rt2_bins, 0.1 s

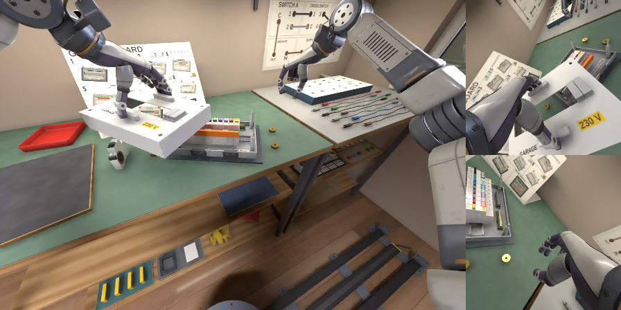R 692 -225 142, 0 0 -100, 73 68 0, 37, tips 15 21 124, 24 73 125, 7 73 125, -10 40 66, -21 39 60. L 527 198 175, 2 -1 -100, -88 47 -2, 96, tips 15 23 117, 22 -114 119, 4 -114 121, -12 -115 117, -28 -107 101. Base. Head -2 41. Camera 134 -3 337, 75 -3 -66, -4 -100 0

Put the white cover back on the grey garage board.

0 128 128 128 128 128 128 155 128 128 128 128 128 128 128 128 128 128 128 128 128 128 128 135 110 128 128 128 138 0 128 128 128 128 129 128 128 128 128 128 128 128 128 128 128 128 128 128 128 128
